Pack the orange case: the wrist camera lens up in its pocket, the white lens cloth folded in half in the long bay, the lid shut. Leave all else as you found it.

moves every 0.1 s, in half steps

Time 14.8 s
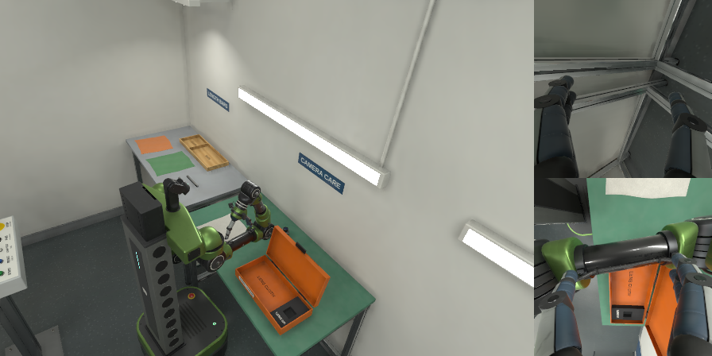C534 R485795562500600500573500568126t500425646i512574647m488574647e517820594 L474945698561554557460584463126t500575645i512426647m488426647e383900613

R499500499t500501500i500499500m500499500 L499498499t500499500i500501500m500501500
R499492499496500504500t500509500i500491500m500491500 L503498491500502500500t500491500i500509500m500509500
R500478500490500510500t500512500i500488500m500488500 L506500479499504501500t500488500i500512500m500512500
R501458501479500519500t500511499i500489499m500489499 L513502457497508503500t500489500i500511500m500511500
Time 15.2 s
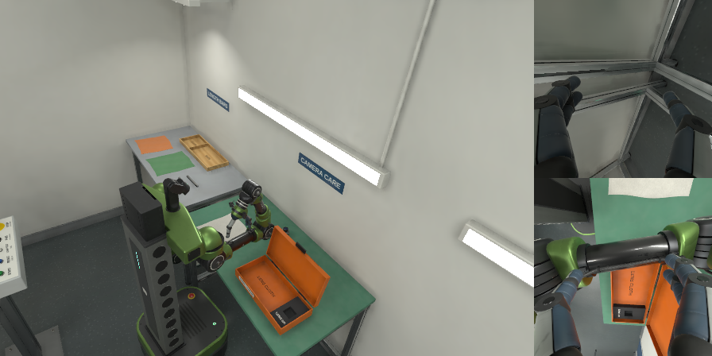C534 R485793562496600496573505568111t500435646i512563647m488563647e517820594 L474945696562555556460584463111t500565646i512436647m488436647e383900613

R501438501470498529500t500510499i500490499m500490499 L518506437497514503500t500489500i500511500m500511500
R499418501460498540500t500511500i500489500m500489500 L520508414496518504500t500489500i500511500m500511500
R496396499452496548500t500512500i500488500m500488500 L518512396495522506500t500489500i500511500m500511500
R493380493447496554500t500512500i500488500m500488500 L503512382493524510500t500489500i500511500m500511500
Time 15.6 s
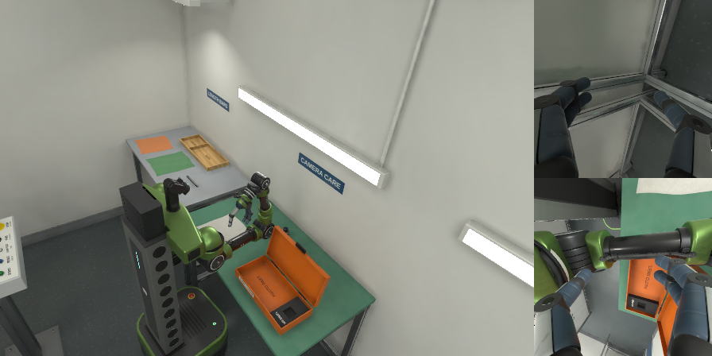C534 R484779561474593473567537564084t500449645i512550647m488550647e517819594 L478947681566558548453582466085t500552646i512449647m488449647e380901610

R488368489442496556500t500512500i500488500m500488500 L480518378491524513500t500489500i500511500m500511500
R484362482444496554500t500502500i500499500m500499500 L458518378489522517500t500489500i500511500m500511500
R477358475445496553500t500509500i500493500m500493500 L441520382488520519500t500489500i500511500m500511500
R474356470447496551500t500504500i500496500m500496500 L427520388488518519500t500489500i500511500m500511500
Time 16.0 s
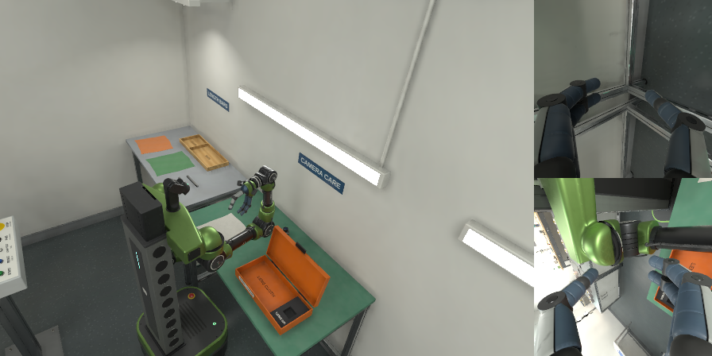C534 R481755558450567446548574547066t500458646i512541647m488541647e516817595 L471950660565567536441574468059t500538646i512463647m488463647e371900604

R472354468447496551500t500508500i500493500m500493500 L416520397489516520500t500493499i500506499m500506499
R478354474447496551500t500518497i500486498m500486498 L405520406489512520500i500503500m500503500
R485354484445498553500t500505500i500496500m500496500 L397518414488510522500t500493498i500505499m500505499
R498354496445498553500t500495500i500503500m500503500 L390518424488508522500t500486497i500511498m500511498
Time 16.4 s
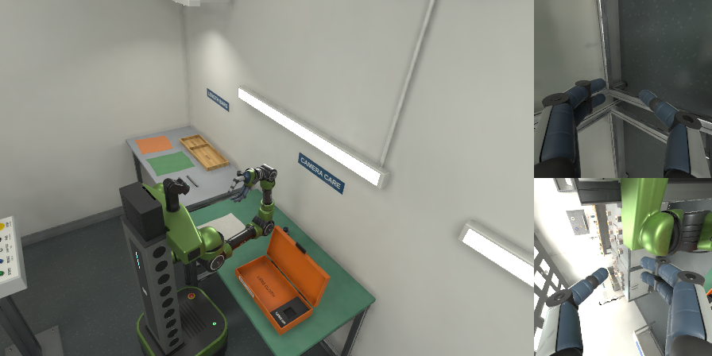C534 R478730554437531429522595521046t500469645i512533646m488533646e516815596 L455954644558576527431565467043t500530644i512469646m488469646e358898599

R510356510444500554500t500490501 L385516433489506523500t500497500i500503500m500503500
R521358522444500554500 L381514440489502523500t500505502i500498501m500498501
R531362532442500553500 L378512443489500523500t500508502
R541370544444500551500 L376512445489500523500
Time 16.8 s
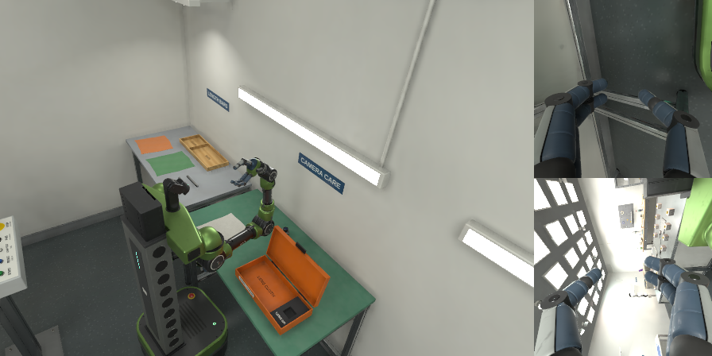C534 R482705558434487426493599489059t500461645i512538646m488538646e516815596 L435957634548585522423553465044t500531645i512470647m488470647e345894593

R550376552444500551500 L376510445491500522500
R559386563444500554500 L375506446491500522500i500499500m500499500
R567396571444500554500 L375504446489500523500
R576410579444500554500 L375500446491500524500
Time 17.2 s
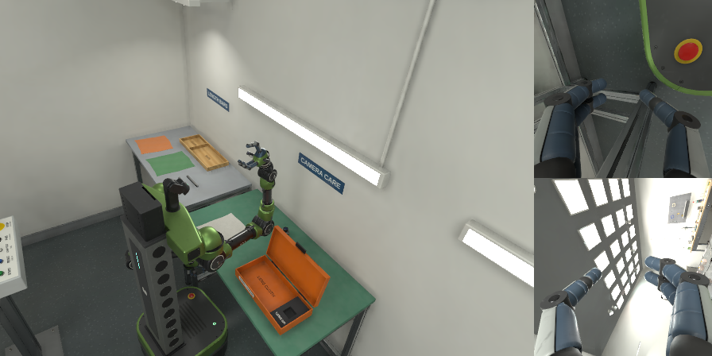C534 R492685569444446437465584459060t500461645i512538646m488538646e516815596 L413958624537592516417540462045t500532645i512469647m488469647e331886587

R582422585444500554500 L376496445491500524500
R586436589445500553500 L378492446489500523500
R587450592447500551500 L379488447491500522500
R585466588449500548500 L389488451491500519500
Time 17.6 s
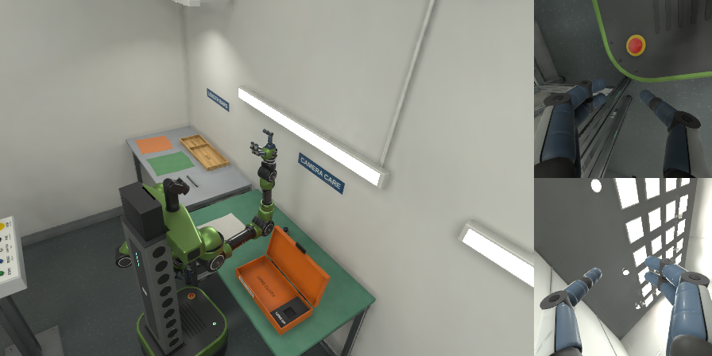C534 R507673586465416459444554437060t500461645i512538646m488538646e516816596 L393957615525596511412527460046t500532645i512469647m488469647e320877582

R576480580455500543500 L401490457494500519500
R562490563463500534500 L421492464493500516500
R545496548473500526500 L440494474495500511500
R529498530481500518500 L461496483496500507500
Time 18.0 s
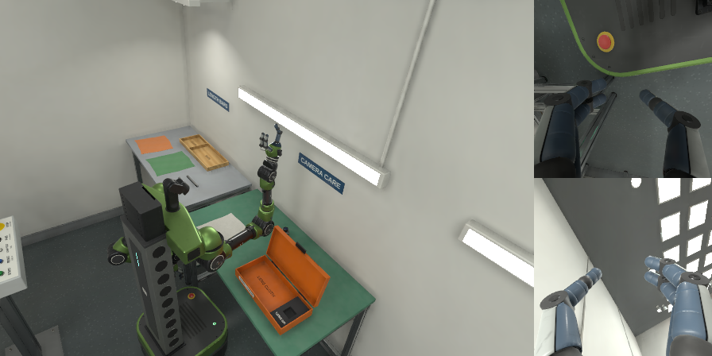C534 R518672598482404478436528428060t500461645i512538646m488538646e516816596 L379956609516598507410518460046t500532645i512469647m488469647e312869579

L480498489
hold
hold
R499500499
